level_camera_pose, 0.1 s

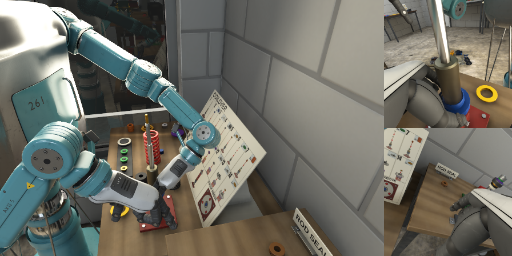R -96 409 328, 2 99 14, 99 0 -16, 72, tips 15 -12 123, 16 105 124, 6 44 74. L -107 529 531, -49 85 20, 39 0 92, 34, tips 16 -14 125, 14 -80 125, 7 -45 62. Base. Camera 1329, 0 51 86, 100 0 0
R476602332502599514599500484072t500500500i500500500m500500500 L473632383451585520539500592034t500500500i500500500m500500500 B500500500

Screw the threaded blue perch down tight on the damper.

L473632383452585522540500592024t499497499i501503499
